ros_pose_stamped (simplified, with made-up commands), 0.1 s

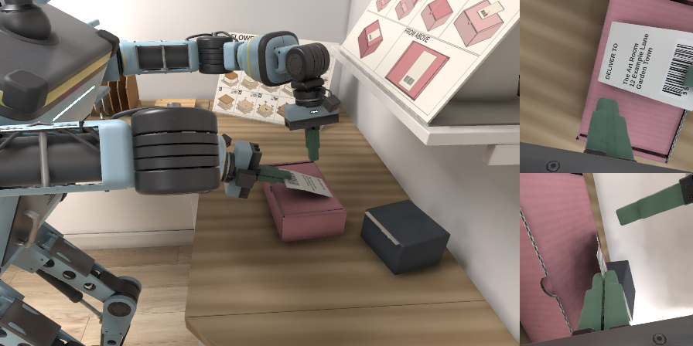R 556 42 104, 95 17 -28, 27 5 96, 0. L 626 108 123, 13 -15 -98, -98 -19 -10, 0. Base. Camera 489 -612 517, 2 85 -53, 100 -1 2
right_pose: {position: {x: 0.5559, y: 0.0416, z: 0.1041}, orientation: {x: 0.514, y: 0.612, z: 0.460, w: 0.386}}
right_gripper: {position: 0.0002}
left_pose: {position: {x: 0.6264, y: 0.1081, z: 0.1234}, orientation: {x: 0.766, y: -0.635, z: 0.100, w: 0.015}}
left_gripper: {position: 0.0000}
base: {forward: 0.0000, left: 0.0000, turn_left: 0.000}

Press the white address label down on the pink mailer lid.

right_pose: {position: {x: 0.5523, y: 0.0405, z: 0.0889}, orientation: {x: 0.514, y: 0.612, z: 0.460, w: 0.386}}
left_pose: {position: {x: 0.6336, y: 0.0653, z: 0.1109}, orientation: {x: 0.766, y: -0.635, z: 0.100, w: 0.014}}
base: {forward: 0.0000, left: -0.0001, turn_left: 0.000}
